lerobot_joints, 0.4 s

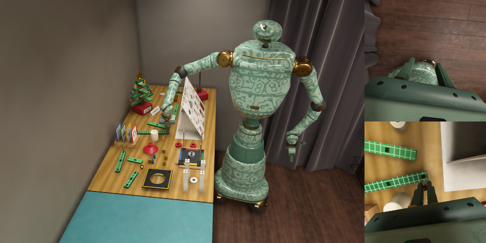R joints 12 71 -39 77 -133 84 140, 275 -574 840, -22 -6 -97, -30 96 0, 10. L joints -6 37 -73 66 13 -46 -2, 26 338 580, -4 19 -98, 100 2 -4, 54. Torso joints 437. Base. Camera 1725 -37 1954, -79 -23 -56, -28 96 0
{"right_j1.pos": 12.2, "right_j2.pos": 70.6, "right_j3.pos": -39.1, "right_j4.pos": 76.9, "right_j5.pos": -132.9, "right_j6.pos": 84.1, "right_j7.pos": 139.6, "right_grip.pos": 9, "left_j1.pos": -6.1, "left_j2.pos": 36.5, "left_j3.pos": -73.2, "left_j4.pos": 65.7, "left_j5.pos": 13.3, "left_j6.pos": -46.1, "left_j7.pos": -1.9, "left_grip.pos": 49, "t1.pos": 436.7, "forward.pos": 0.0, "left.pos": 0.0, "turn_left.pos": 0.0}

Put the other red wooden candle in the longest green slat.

{"right_j1.pos": 12.3, "right_j2.pos": 69.5, "right_j3.pos": -39.3, "right_j4.pos": 75.7, "right_j5.pos": -133.4, "right_j6.pos": 83.4, "right_j7.pos": 139.5, "right_grip.pos": 0, "left_j1.pos": -6.1, "left_j2.pos": 36.5, "left_j3.pos": -73.2, "left_j4.pos": 65.7, "left_j5.pos": 13.3, "left_j6.pos": -46.1, "left_j7.pos": -1.9, "left_grip.pos": 49, "t1.pos": 436.7, "forward.pos": -0.2, "left.pos": 0.0, "turn_left.pos": 0.0}
